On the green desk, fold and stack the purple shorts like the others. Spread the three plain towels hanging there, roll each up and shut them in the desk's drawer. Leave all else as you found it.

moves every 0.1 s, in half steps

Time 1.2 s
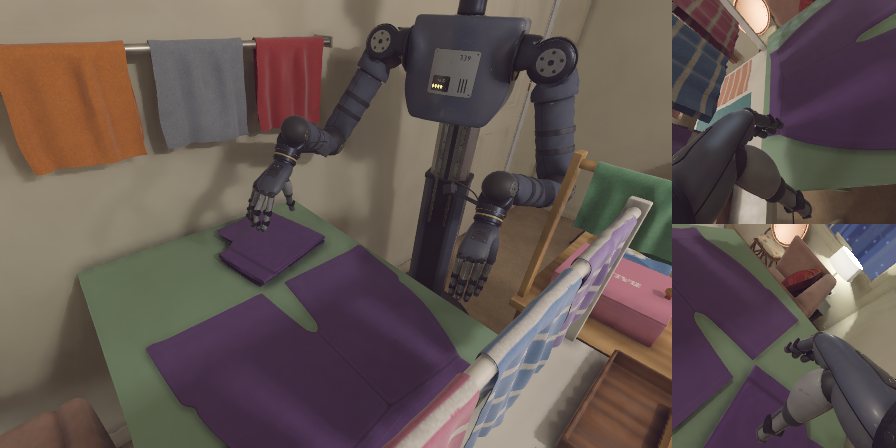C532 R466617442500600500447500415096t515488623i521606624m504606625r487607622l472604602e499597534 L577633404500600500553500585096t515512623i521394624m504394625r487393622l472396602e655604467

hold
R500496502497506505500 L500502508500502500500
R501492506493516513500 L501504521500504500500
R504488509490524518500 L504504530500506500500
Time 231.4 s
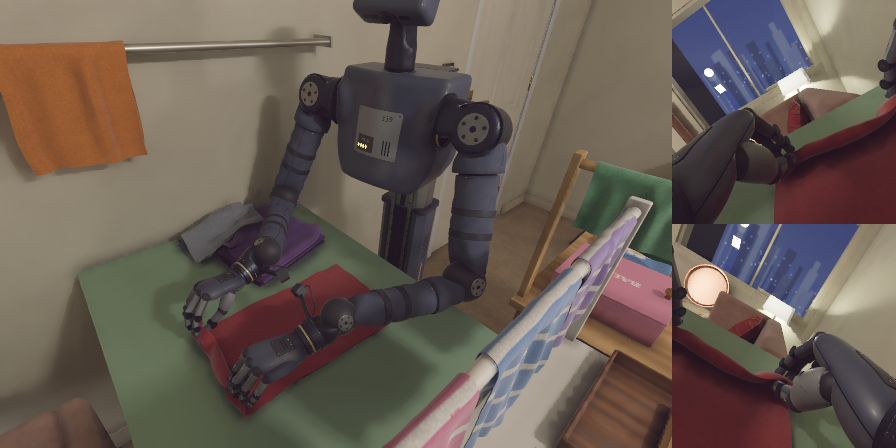C532 R433652380466579449438440449003t516541623i521560625m504559625r488555622l472557609e463632498 L460652347444579476561560552000t519455623i522441627m504449625r487453621l472450610e576631400

R513514513489500514500 L517512516487500513500
R514512511491500512500 L515514514491500512500
R509506506494500507500 L510508509494500507500
hold
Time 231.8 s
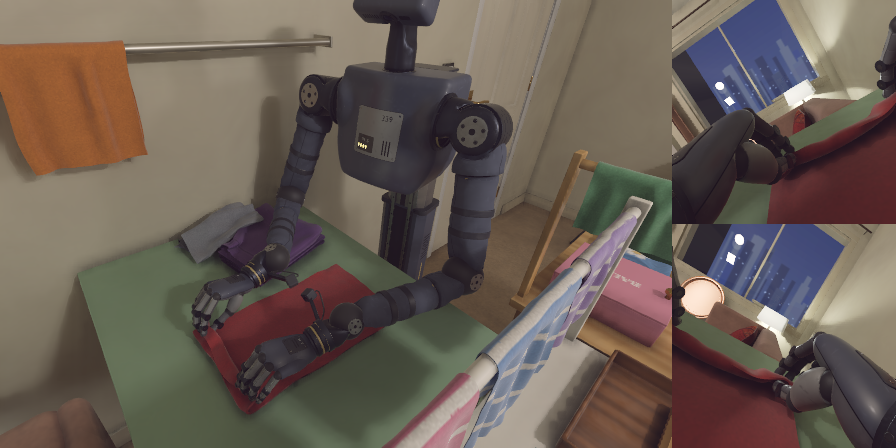C532 R435654381460573444443433452003t516541623i521560625m504559625r488555622l472557609e467634501 L463654350438573471557567548000t519455623i521441627m504449624r487453621l472450609e579634408

hold
hold
R500500500
L500500500m501503499
R500498500 L498498498t497494497i499511496m501500499r500497500l500497500
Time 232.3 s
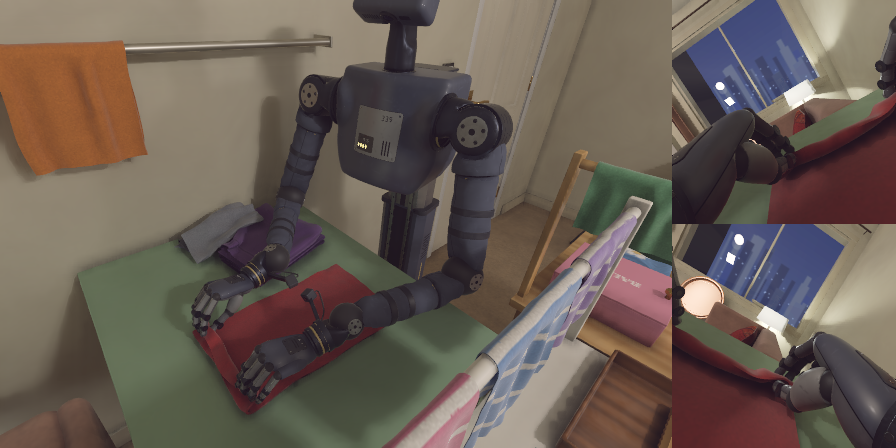C532 R435654381461573444443433452003t516541623i521560625m504559625r488555622l472557609e467634501 L463654350438573471557567548000t519455623i521441627m504449625r487453621l472450609e579634409

R500496500 L498496498502500498500t497505500i499504497m500495500r500492500l500493500
R500494500502500498500t500499500i500497499m500499500r500501500l500501500 L498494498t496510501i500500498m500492500r500487501l500488500
R500494500t499494501i499500500m500502501r500505500l500505500 L498494498t496511502m500492501r500492500
R500494500t499491501i500501500r500507500l500507500 L498496500t497511502i500496500m500492501r500492500
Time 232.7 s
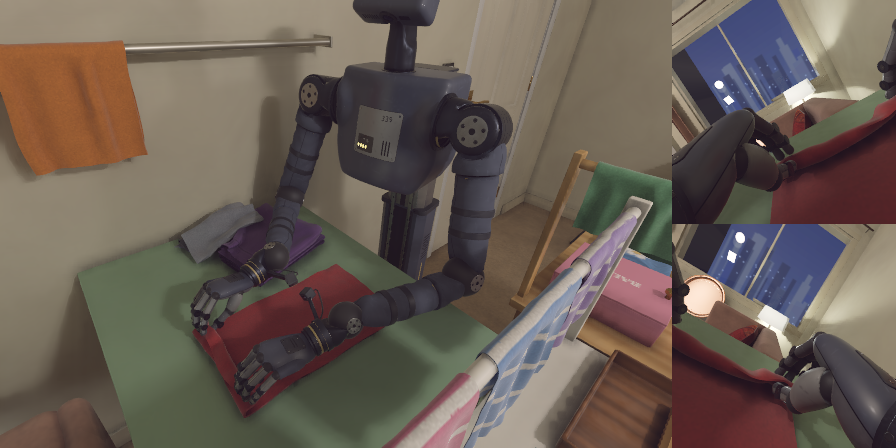C532 R435653381461574445442434452008t515537624i521560625m504560625r487558622l472560609e467633501 L462653349439574472557566548009t515465624i521441625m504441625r487441622l472439609e579634407

R500496500500500498500t499489501i500505500m500505500r500508500l500508500 L496496499500500498500t499508500i500494500m500493500r500494500l500494500
R498496500r500506500l500506500 L496496499t500505500m500495500r500494500l500494500
R498496500t500495500i500504500m500505500r500505500l500505500 L498496498502500498500t500503500i500496500m500497500r500496500l500494500
R498496500502500498500t501496500i500503500m500504500r500504500l500504500 L498496498502500498500t500503500i500496500m500497500r500496500l500495500
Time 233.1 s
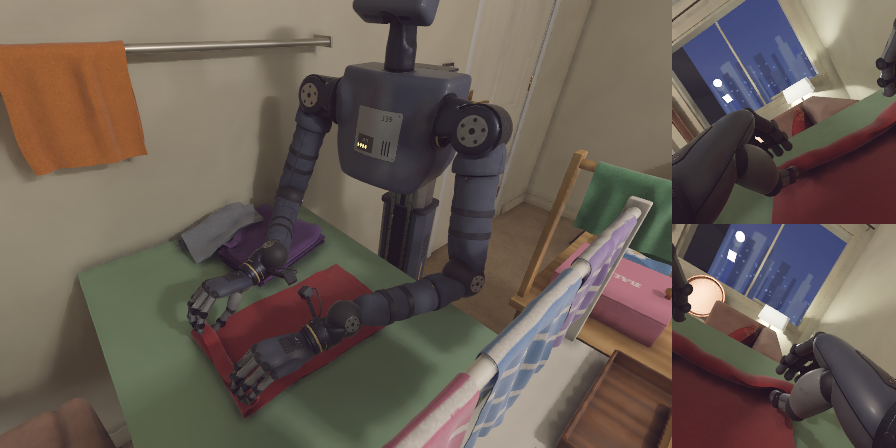C532 R435652381462575446442435451022t515528624i521565625m504565625r487566622l472568609e467633501 L462652349440575472558565549022t515472625i521435625m504435625r487434622l472432609e578634406

R498496498t501495500i500505500m500505500r500505500l500505500 L497496497t500505500i500494500m500495500r500494500l500495500
R498496498500500498500i500505500m500505500r500504500l500505500 L497496497500500498500t500505500m500495500l500496500
R498496498500500498500t500495500i500505500m500505500r500505500l500505500 L498496500t500505500i500496500m500495500r500496500l500496500
R498496498502500498500t500496500i500504500m500504500r500504500l500504500 L498496500502500498500t500504500i500496500m500496500r500496500l500496500
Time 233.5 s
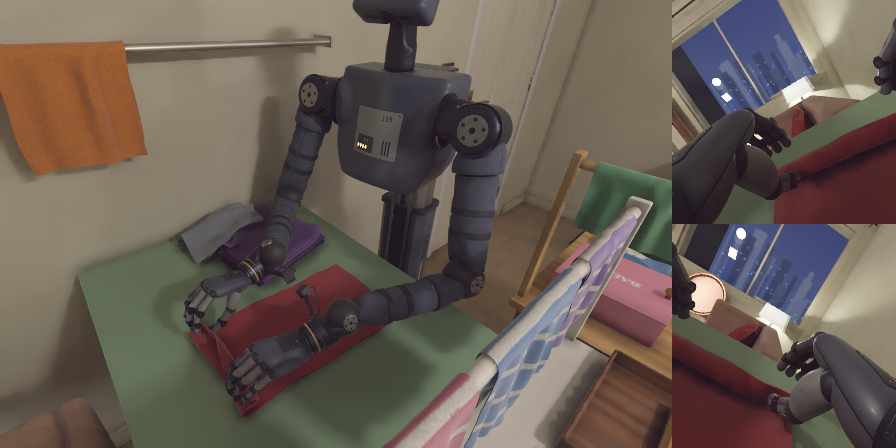C532 R434651381463576446441436451034t515523624i521571625m504571625r487572622l472574609e466633500 L461651348441576473559564550034t515477624i521429625m504429625r487429622l472427610e578633404

R498496498502500498500t500495500i500505500m500505500r500505500l500505500 L498496498t500505500i500495500m500495500r500495500l501495500
R497496497t500495500i500504500m500504500r500504500l500504500 L497496497502500498500t500505500i500495500m500496500r500495500l501495500
R494498499500500498500t500495500i500505500m500505500r500505500l500505500 L497498497t500505500i500495500m500496500r500495500l500495500
R494498499503500497500t500495500i500504500m500504500r500504500l500504500 L498498498500500498500t500505500i500496500m500496500r500496500l500496500
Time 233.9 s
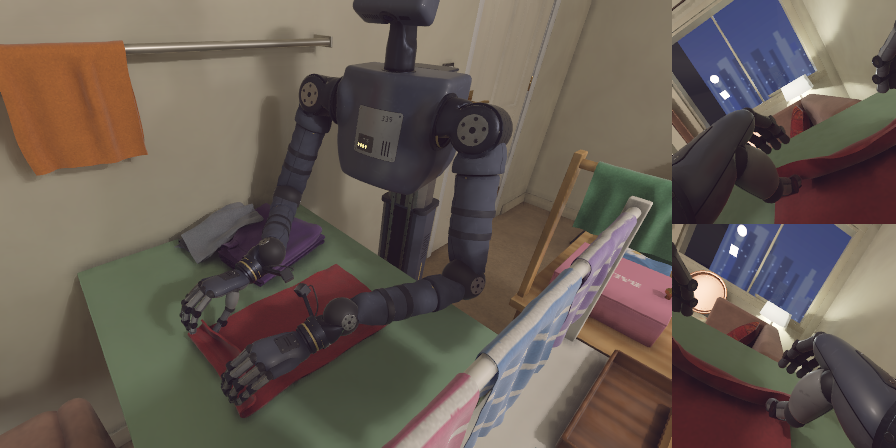C532 R433651380464577447440438450045t515517624i521577625m504577625r487578622l472580609e465633499 L460651348441577474559562551045t515483624i521423625m504423625r487422622l472420610e577633403

R497496497r500503500 L498498498501500496500
Lm500498500
hold
hold
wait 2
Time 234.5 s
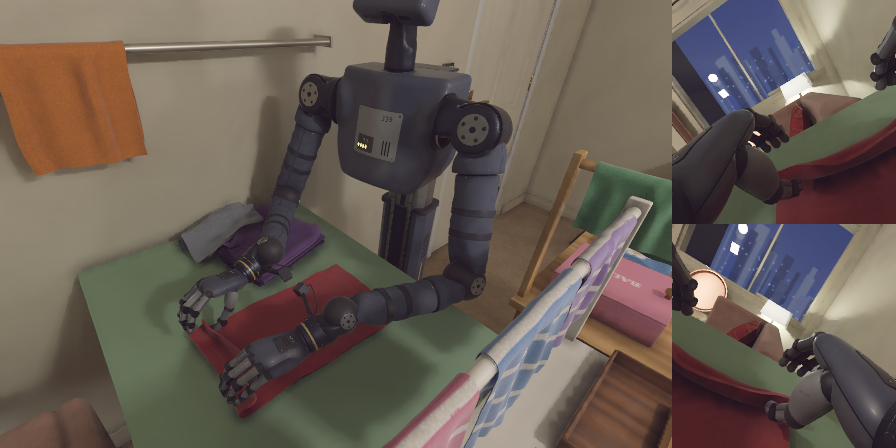C532 R433650380465578448440438449049t515514624i521579625m504579625r487580622l472581609e464632499 L460651348443578474560561551050t514486624i521421625m504421625r487421622l473419610e577632402

R507500506503500497500t500499500i500502500m500502500r500502500l501502500 L507498506503500497500t501501500i500498500m500499500r500498500l500498500e511496488
R512500511506500491500t500497500i500503500m500503500r500503500l501503500 L512498511508500494500t501503500i500497500m500497500r500497500l500497500
R514498511508500492500 L514498511508500492500
R512498511508500492500t500497500i500503500m500503500r500503500l500502500 L512498511508500492500t500503500i500497500m500497500r500497500l500498500
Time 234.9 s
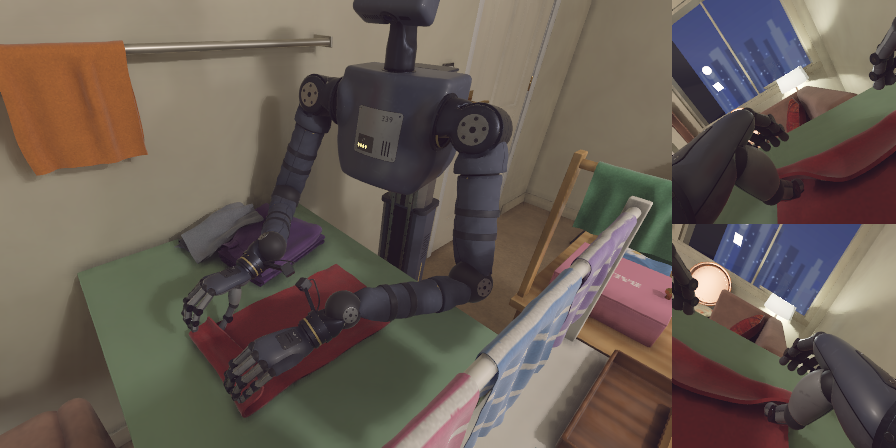C532 R436650382469582452436444447055t515512624i521582625m504582625r487582622l473584609e464632499 L463651350447582478563556554055t515488624i521419625m504418625r487418622l472416610e580631399

R508500508509500490500 L509498506508500492500
R503498503509500490500t500497500i500503500m500503500r500503500l500503500 L503496503509500490500t500503500i500497500m500497500r500497500l500497500
R500494500511500488500l500502500 L500496502509500486500t500502500
R498492498511500486500t500496500i500503500m500503500r500503500l500503500 L498492500512500484500t500503500i500497500m500497500r500497500l500497499
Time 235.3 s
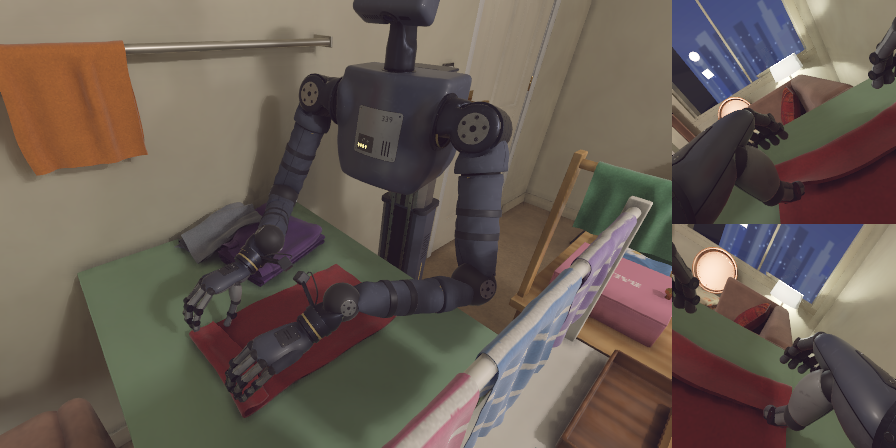C532 R437650383476588458432454443061t515509624i521585625m504585625r487585622l473588609e462632498 L464650351455588484568546557061t515491624i521415625m504415625r487415622l472412610e580630395

R497488497512500484500 L497488497514500485500
R497486497514500483500t500497500i500503500m500503500r500503500l500502499 L497488497514502485500t500503500i500497500m500497500r500497500l500498500
R497488497514500483500 L497488497514502485500l500498500
R497490495514500485500t500498500i500502500m500502500r500502500l500502499 L497490495514500485500t500503500i500498500m500498500r500498500l500498500
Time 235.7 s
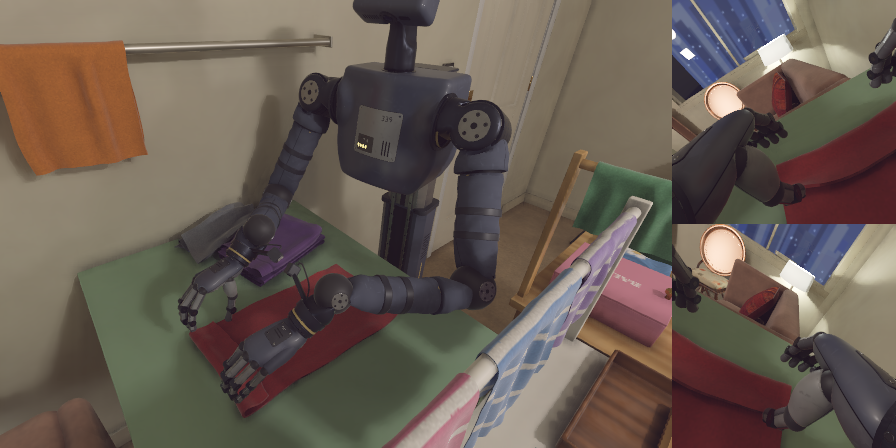C532 R436648383488594467427469439067t515506624i521588625m504588625r487588622l473587610e458630493 L463648350465594494573531561067t515494624i521412625m504412625r487412622l472409609e576626388

R495492495513500487500 L495492495512500484500t500502500
R493496496511500486500t500498500i500502500m500502500r500502500e481486477 L493494494511500486500i500498500m500498500r500498500l500499500
R489498493511500488500i500501500m500501500r500501500 L490496491511500486500t500501500
R488498491511500488500i500502500m500502500r500502500l499505498 L488496491511500488500t500502500m500498500l500498499
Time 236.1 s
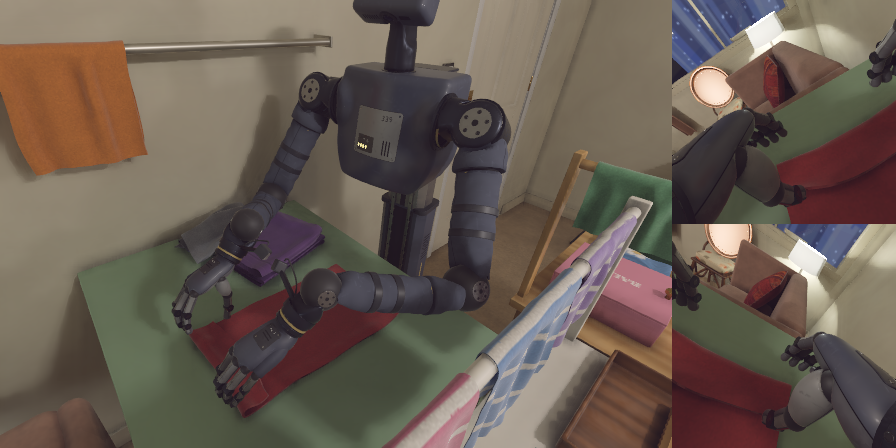C532 R435647381497597476425482437070t515504624i521589625m504589625r487590622l473588610e455627488 L462647349476597502575517563070t515496625i522410625m504410625r487410622l472409608e570622383

R486498489511500488500t500499500m500501500 L486498489511500488500t500501500
R486496489509500488500 L486498489509500488500t500501500
R492498492 L491498494506500493500l501500500
R498500498502500498500 Ll501501501
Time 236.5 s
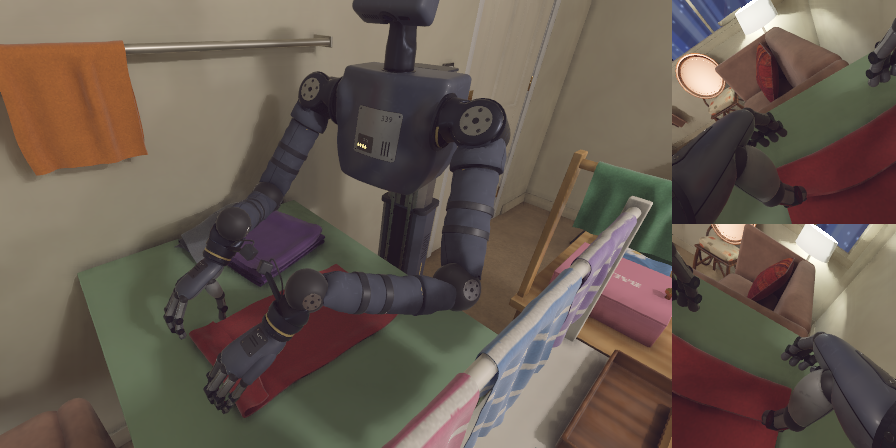C532 R433647380505598481424491436072t515504624i521591625m504590625r487591622l473589609e453624483 L460647348482598508576508564072t515497625i522410625m504410625r487410622l473407608e563619380

hold
R500498500500500500500 Ll499500500
Ll499499500
hold
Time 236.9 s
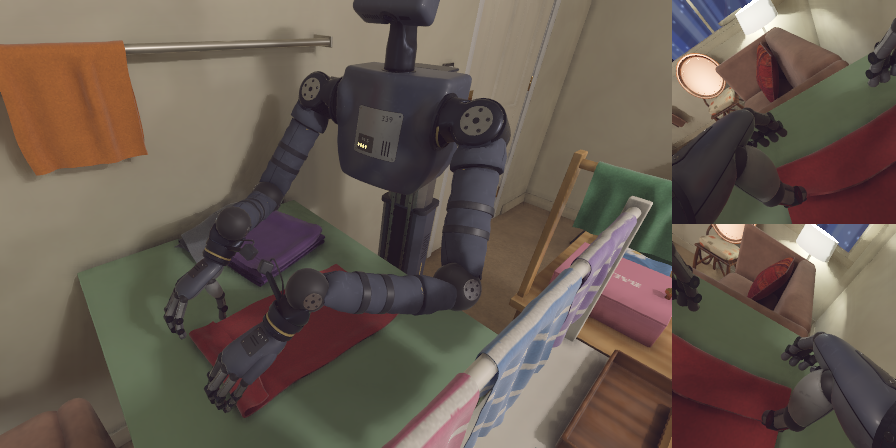C532 R433647380505598481424491436072t515504624i521591625m504590625r487591622l473589609e453624483 L460647348482598508576509564072t515497625i522410625m504410625r487410622l472409609e563619380

hold
R502510502502500498500t500501500i500499500m500499500r500499500l499503499 L500510500503500497500t500499500m500501500
R502520502503500495500r500498500l499502499 L500520500503500495500t500501500i499501500m501500500r500501500l500501500
R500524500506500493500t500507500i500497500m500498500 L500524500505500495500t500494500i499505500m500502500
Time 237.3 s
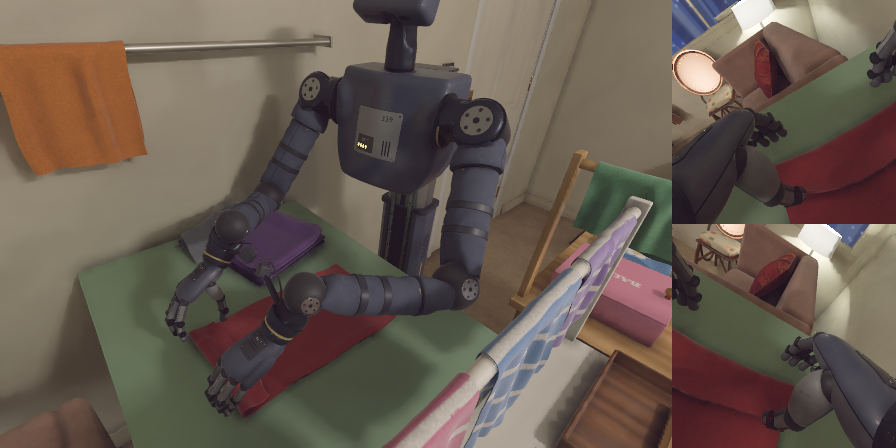C532 R433650380507598483423495436070t515504624i521590625m504590625r487590622l473588609e453624483 L460650348485598510576506564071t515497625i521411625m504410625r487410622l472409608e563619381

R498522500506500493500t500502500m500498500r500498500l500501500 L500522500506500493500t500497500i500502500m500503500r500502500l500502501
R500518498506500493500t500506500i500496500m500498500r500498500 L500520500506500493500t500490500i500505500m500503500
R500518500503500495500t500499500i500499500 L500518500505500495500t500500499i500499500r500502500
R500516500503500497500 L500516500503500497500t500501500i500499500
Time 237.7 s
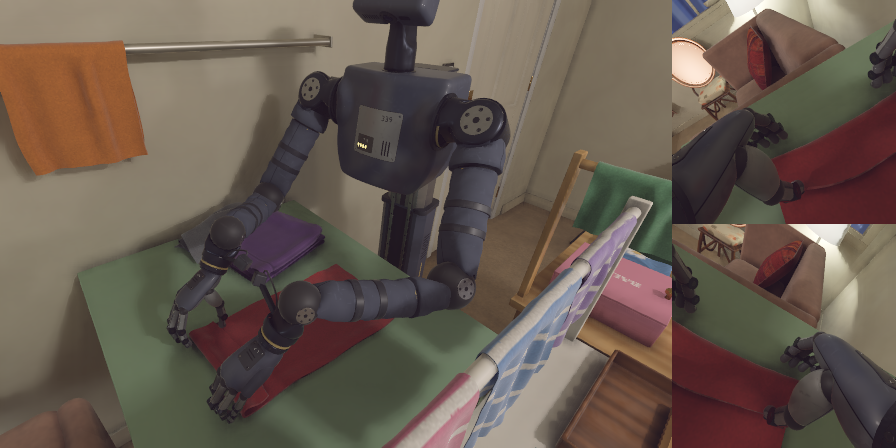C532 R433654380512598487423501436063t515508624i521586625m504587625r487588622l473590609e453624481 L460654348489598514577499564062t515491624i521414625m504413625r487412622l472410609e561618381

R502516500 L500514500
R502514500500500498500 L502514500500500498500
R500514502i500499500m500499500r500499500l500499500 L502514502i500501500m500501500l500501500
R500510500502500498500 L500512502502500498500
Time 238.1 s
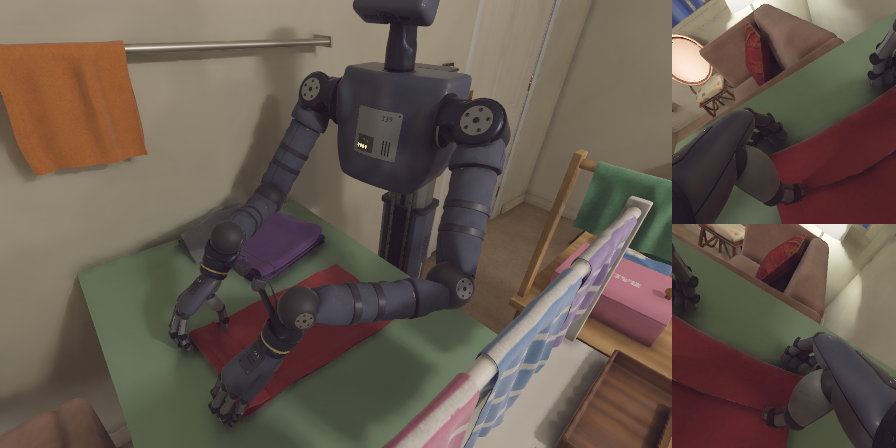C532 R433657380513598488423502436065t515507624i521586625m504587625r487587622l473589609e454624481 L460657348490598515577498564064t515493625i521414625m504413625r487413622l472411609e560619381

R500510500 L500510500
L500506500
hold
Rt500501500
hold
Rr500497500l500497500 Lt500498499i500502500m500502500r500503500l500502500
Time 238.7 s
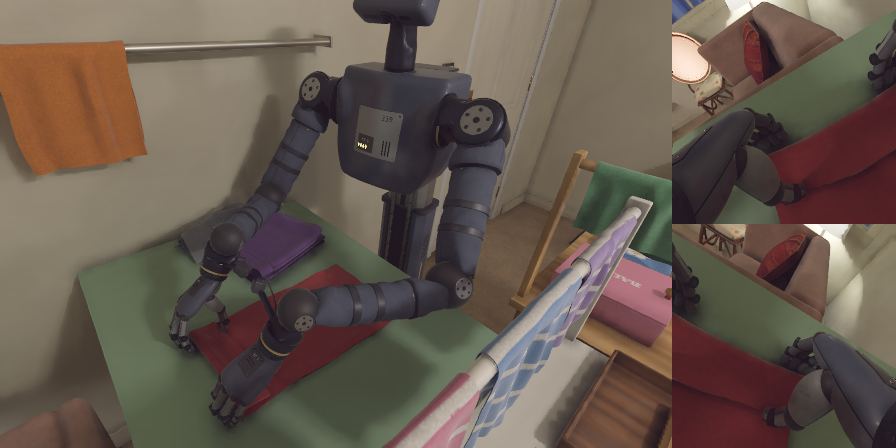C532 R433658380513598488423503436064t515507624i521586625m504587625r487587622l473588609e454624481 L460658348490598515577497564064t515493625i521414625m504414625r487413622l472411609e560619381

R502502502t500506500i500497500m500498500r500494500l500494500 L502502500t500493500i500505500r500507500l500506500
R503502503t501511500i500494500m500497500r500494500 L503502503500500498500t501483499i500510500m500505500r500507500l500506500
R503502503t501516499i500491500m500495500r500496500l500497500 L503502503t502471496i500515499m500509499r500506500l500505500
R503502503t501517498i500490499m500493499r500496500l500497500 L503502503t502472494i500515498m500511499r500505500l500505500
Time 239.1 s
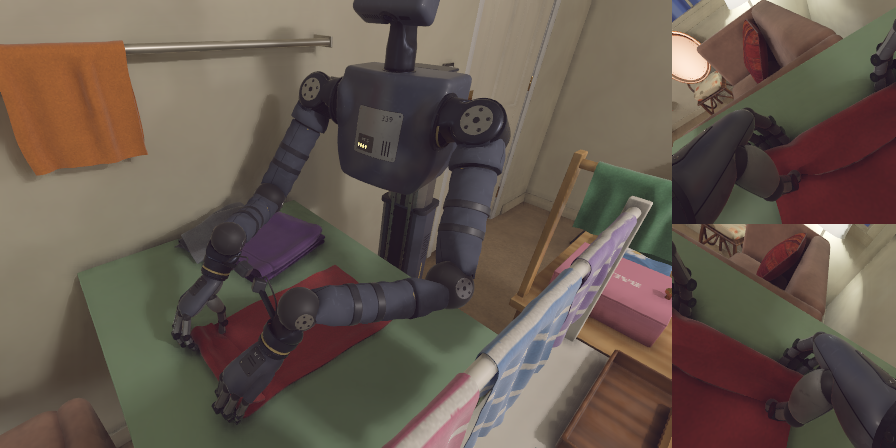C532 R434658381513598489423503436047t516519624i521579625m504584625r487581622l473582609e454625481 L461658348491598516577497564033t516472622i521427625m504421624r487421622l472419609e560619381

R503502503t500515497i500491499m500492499r500494500l500495500 L503502503t500487497m500509499r500508500l500508500
R503502503500500498500t500509498i500493499m500492499r500493500l500493500 L503502503t499500501i500504500m500506500l500509500
R503500503t500502500m500494500r500493500l500493500 L505502503t499508503i500498501m500502501l500504500
R503500503t500498501i500498500r500494500l500495500 Lt499513503i500494501m500498501r500499500l500498500
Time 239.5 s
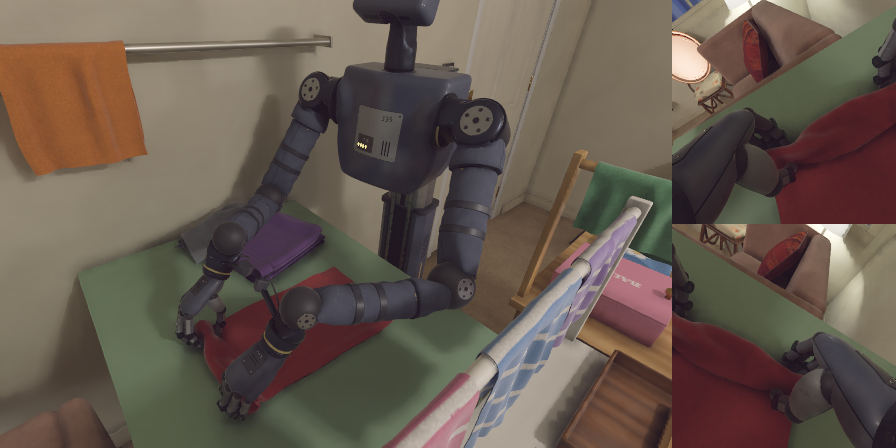C532 R435658381514598489423503436028t516529622i521571624m504574624r487573622l473574609e454625482 L462658349491598515577497564024t516468622i521432624m504428625r487427622l472427609e561619382

R503502503t499496502i500501501m500499501r500498500l500499500 L503502503t499515502i500492501m500496501r500497500l500494500
R503500503t499494502i500502501r500501500l500502500 L503502503t499510502i500495501m500499501r500499500l500497500
R503500503t499492501i500503501r500503500l500503500 L503502503502500498500r500499500
R503502503502500498500t500496500i500500501m500498500r500501500l500501500 L503502503t500499500i500502500m500502500r500502500l501503500
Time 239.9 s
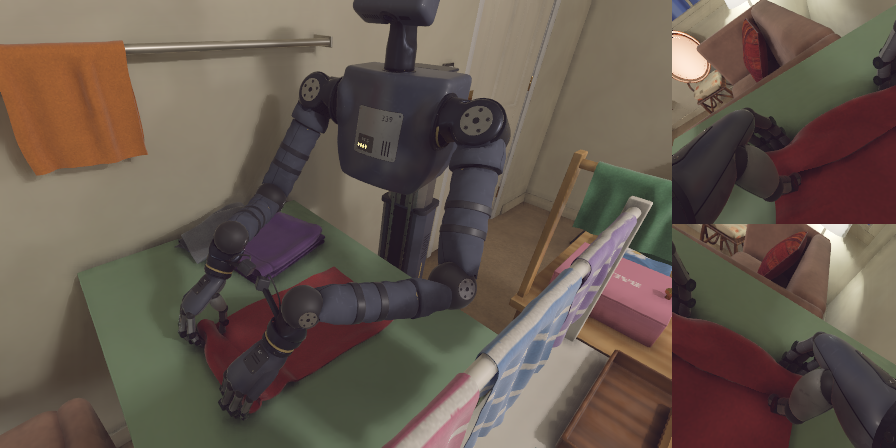C532 R435658382514598489423504436036t515522624i521573625m504574625r487573622l473575609e455625483 L463658350491598516577496564040t515480625i521426625m504425625r487425622l472423609e562619382

R503502503t500498500i500499500 L503502503t501491499i500504500r500506500l501506500
R503502503t500501501i500497500m500497501r500497500l500497500 L503502503t501481496i500509498m500504499
R505502503t500504500i500497499m499500500r500494500l500494500 L503502503500500498500t502471491i500514496m500507498l500504500
R503502503500500498500t501511498i500494499m500499500 L503502503t503469487i499517495m500510497r500503500l500503500
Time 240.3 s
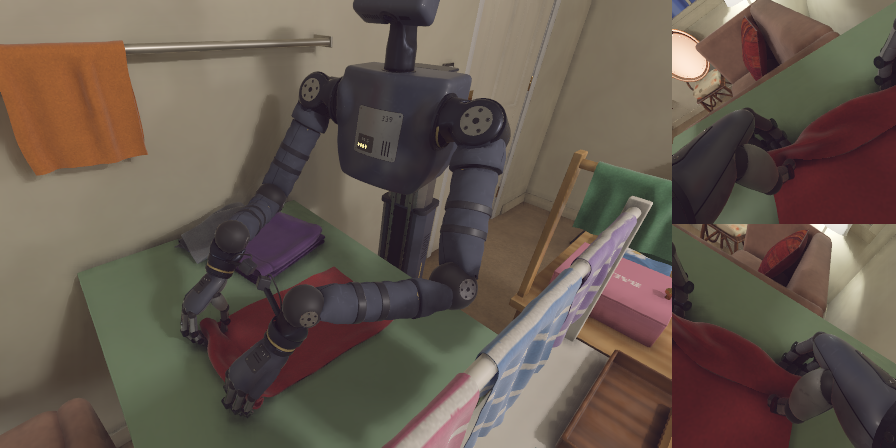C532 R436658383514598490423504436032t515524624i521570625m504573625r487569622l473571609e455626483 L463658350492598516577495564008t517457619i521437623m504431624r487431622l473429609e562620382

R503502503t501517496i499490498m500496499r500496500l500496500 L503502503t502481492m500509498r500504500l500504500
Rt501515496 L503500503t501494499i500508499m500504500r500505500l500504500
R502502500t500510497i500493498m500495499r500497500l500497500 L502500502502500498500t500501502i500505500m500501501r500505500l500504500
Rt500504499i500496499r500496500l500496500 Lt499504503i500504500m500501501r500504500l500504500
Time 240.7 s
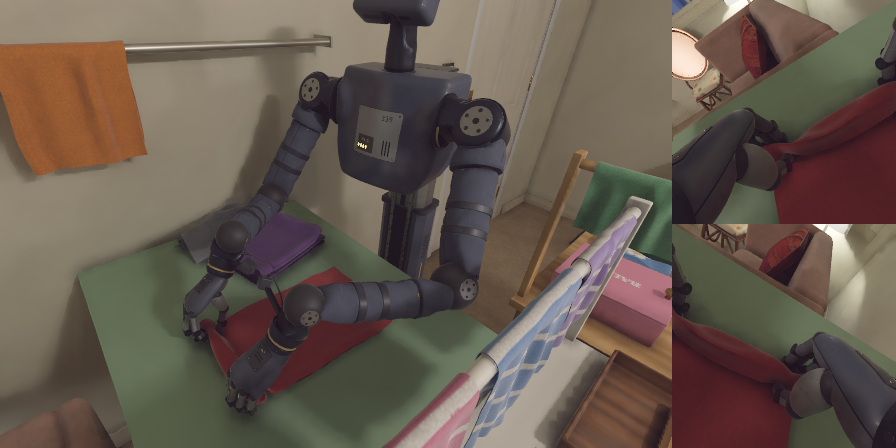C532 R437658383515598490423505436013t516537621i521563624m504568624r487566622l472567609e455626483 L464658351493598517577494564003t517455619i521437624m504435624r487437622l473434609e563620382

Rt500499501i500498500m500498500 Lt499509503i500501500m500500501r500504500l500504500
Rt500497502i500499501m500500501 Lt499510504i500500501l500503500
Rt500496502i500500501r500498500l500499500 Lr500502500l500502500
Rm500499500r500498500l500498500
Ri500499500r500497500l500497500 Lt499502501m500501501r500502500l500502500
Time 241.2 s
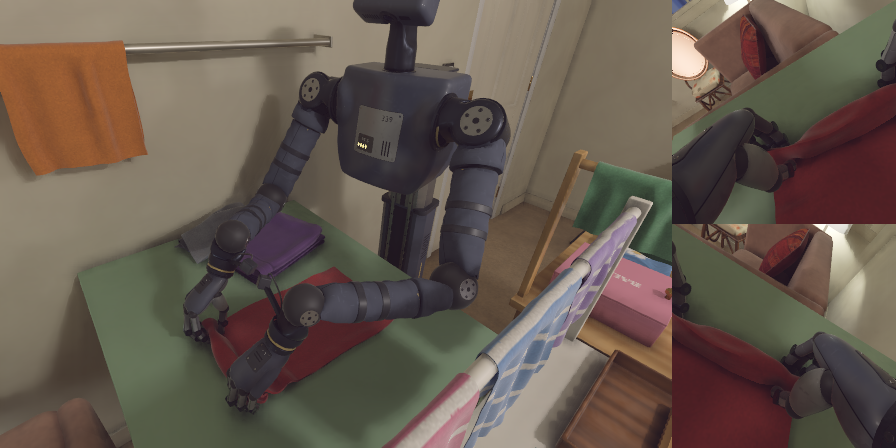C532 R437658383515598490423505436017t516533623i521564625m504567625r487563622l472564609e455626483 L464658351493598517577494564011t516463623i520438625m504436625r487440622l472438609e562620382

Rt499498501
Rm500499501 Lt499502501m500501500
Lm500501500r500501500l500501500
Rr500499500 Li501500500r500501500l500501500
R502500500500500502500t500499500r500500499l500501500 L500502500498500502500t499504501r500499500l500499500
R502500500497500503500m500498500r500503500l500503500 L502502500497500505500r500497500l500497500
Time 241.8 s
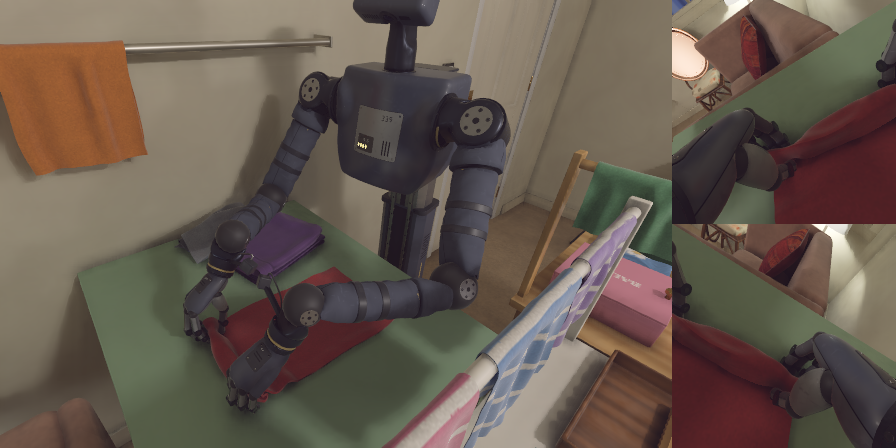C532 R437658383514598490423504436018t515531624i521563625m504566625r487560622l472562609e455626483 L464658351492598516577495564011t516463624i521438625m504437625r487442622l472440609e563620382

R502500502495500505500t500503500m500499500r500499500l500499500 L503502503497500505500t499505501r500496500l500495500
R502498502495500505500t500508498i500497499m500498499 L503500503495500505500m500501500
R503496503491500510500t501512497i500494499m500498499 L503498503489500512500t499505501r500498500l500498500
R505494505485500519500t501512496i500494498m500497499 L505496503483500519500t499505501
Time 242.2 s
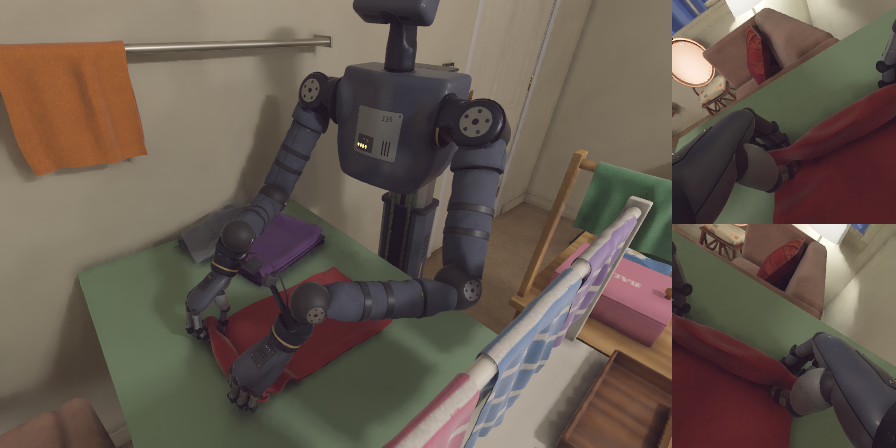C532 R437658383509598485423497436013t515535624i521562625m504565625r487560622l472561609e456627486 L464657351486598511577503564013t515466624i521438625m504438625r487438622l472435609e566622383

R507490506480500524500e508512537 L509494506481500522500t500505500
R507490506480500524500t501509497i500494498m500497499r500498500l500499500 L509492506480500524500r500501500l500501500
R509492506481500522500t501509497 L507490506480500524500
R507492506481500522500 L507492506480500524500t500498500i499501500m500501500r500506500l500506500
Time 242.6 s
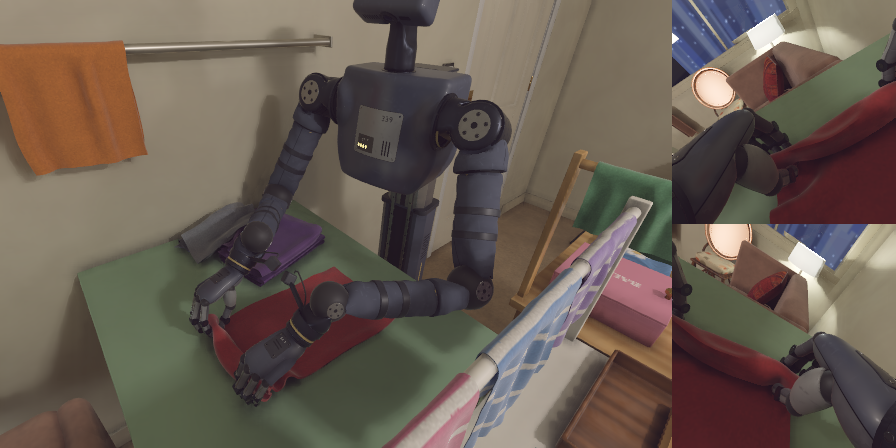C532 R438655384492595471426474438009t516538623i521561625m504563625r487559622l472560609e459630494 L465655352469595497574526562017t515471624i521438625m504438625r487438622l472436609e575626389

R508494508481500522500 L508496508480500524500t501491498i499503499m500502499r500505500e538518531
R510498509481500522500 L510498510481500522500t501486496i499506498m500503498
R512500509480500524500 L512498511481500522500t501487496i500506498m500503499
R512500509480500524500 L512498511480500524500
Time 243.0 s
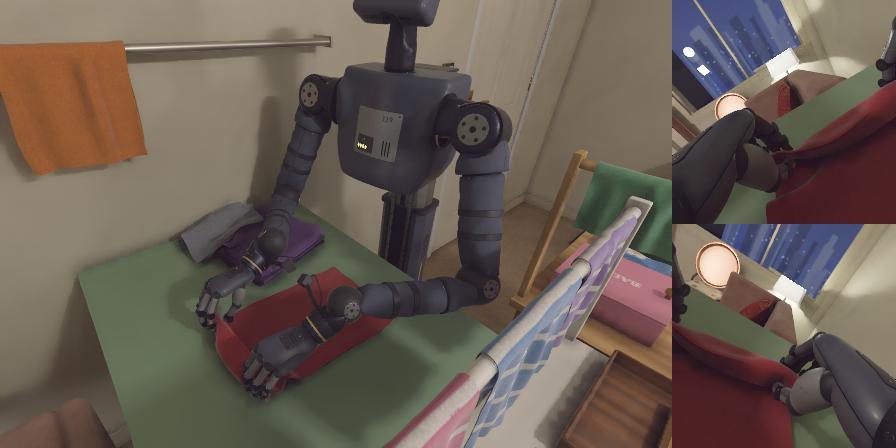C532 R439654385475587457433453443008t516539622i521562625m504563624r487559622l472560609e465633501 L467654353453587483568547557004t516460622i520442624m504441624r487443622l472441609e583630397

R514502511481500522500 L512502511480500524500t500495499i500503499
R514502511481500522500 L514504511483500523500t500497499r500501500
R508502508486500515500 L510502509489500514500t500499500i500502500l500501500
L503500503495500505500t500501501i500501500
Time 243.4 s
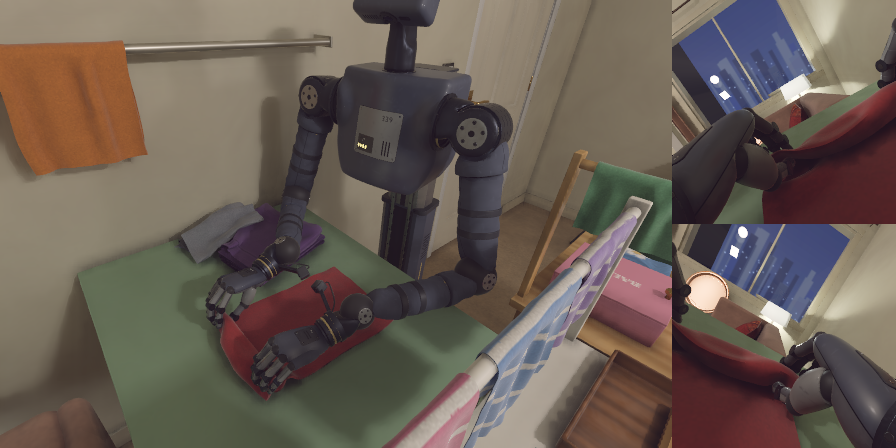C532 R442654387463576446441436451008t516539622i521562625m504563624r487559622l472560609e472635506 L469654355441576473559564550003t516460622i521441624m504441624r487444622l472442609e586634409

Lt499503501m500500501r500501500
Lt499503501i500501500l500501500
Li500500501r500501500
Lt500502501
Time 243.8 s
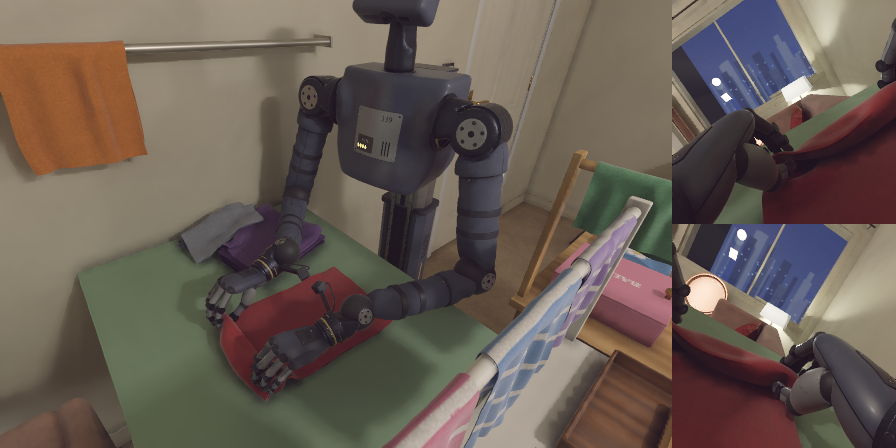C532 R442654387463575446441436451008t516539622i521562625m504563624r487559622l472560609e472635506 L469654355440576473559564549007t515463623i521441625m504441625r487445622l472443609e586634409

L500500500r500501500l500501500
Lr500501500
Lm500501500r500502500l500501500
R500500500502500498500t500507498 Lr500501500
R500498500508500492500t500503499i499496499m500499500r500501499l500502500 L500498500508500492500t500501501i500499500m500499500r500498500l500498500
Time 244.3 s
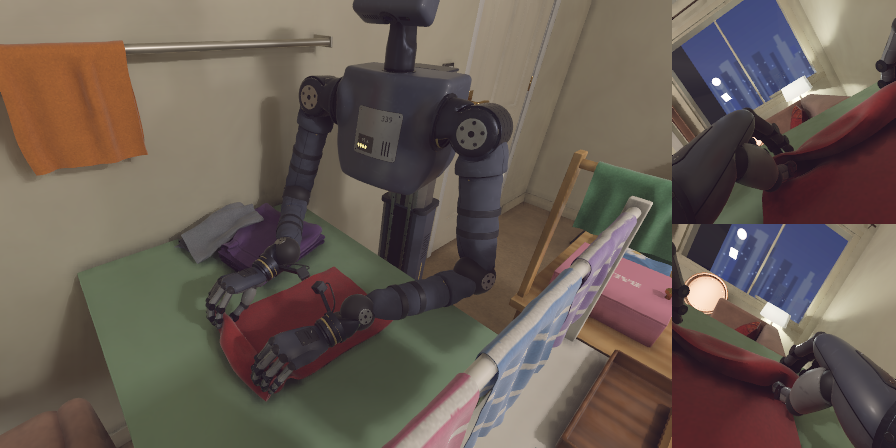C532 R442654387463576447441436450008t516539622i521562625m504563624r487559622l472560609e472635506 L469654355440576473559564549008t515464624i521441626m504442625r487446622l472444609e586634409

R500496500512500484500t499494501i499500500m500501500r500505499l500505500e479494491 L500498500514500485500t500504501i500497500m500496500r500492500l500493500
R502498500515500481500t499490502i500503500m500502501r500506500l500507500 L502498500515500481500t500507500i500494500m500494500l501492500
R502498502517500481500t499489502i500505500m500504501r500507500l500507500 L502498502517500481500t500504500i500496500m500496500r500492500l500493500
R503498505517500481500t499491501 L503498503517500481500t500505500i500495500m500495500r500493500l500493500
